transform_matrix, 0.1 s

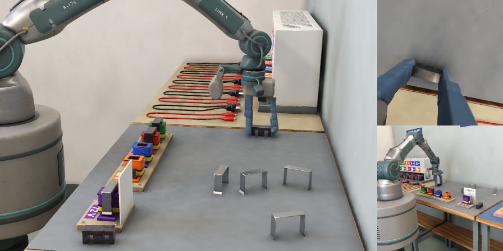R 707 -17 18, 1 -1 -100, -89 45 -1, 54. Camera 152 -1392 481, 25 92 -29, 97 -26 0
matrix: -0.451 -0.892 0.006 0.707 -0.892 0.451 -0.007 -0.017 0.003 -0.009 -1.000 0.018; gripper: 0.054

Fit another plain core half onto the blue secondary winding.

matrix: -0.451 -0.893 0.007 0.707 -0.893 0.451 -0.007 -0.017 0.003 -0.009 -1.000 0.022; gripper: 0.030
